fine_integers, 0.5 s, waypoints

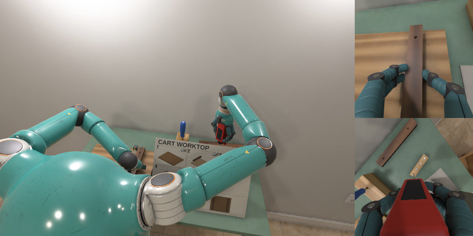R 534 -374 221, 3 -3 -100, -58 -81 1, 35, tips 0 -26 145, 12 27 146, -12 27 146. L 389 22 53, 56 19 -80, 10 -98 -17, 28, tips 0 24 145, 12 -19 147, -12 -23 147. Base. Camera -265 -321 886, 79 16 -60, 23 -97 3
53370,-37387,22062,29674,-9561,557,3531,0,-2579,14496,1152,2660,14616,-1152,2663,14617,38876,2169,5348,-28160,-642,-8849,2803,0,2375,14512,1151,-1929,14676,-1152,-2347,14655,0,0,0

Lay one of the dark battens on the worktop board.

53344,-37368,22120,29671,-9559,552,2029,0,650,13079,1151,-315,13426,-1152,-310,13431,38857,2172,6002,-28165,-634,-8826,1303,0,857,13961,1152,-572,14221,-1151,-1083,14273,-11,-2,-1
